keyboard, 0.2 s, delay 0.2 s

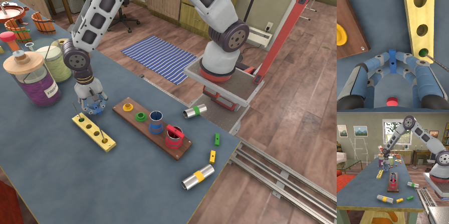R -268 592 505, 0 100 0, -80 0 -60, 11, tips 18 -14 146, 18 13 146, -18 14 146, -18 -13 147. Camera 623, 5 77 64, 100 -6 0

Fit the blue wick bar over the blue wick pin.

> d38 r45 s13 q2 x11
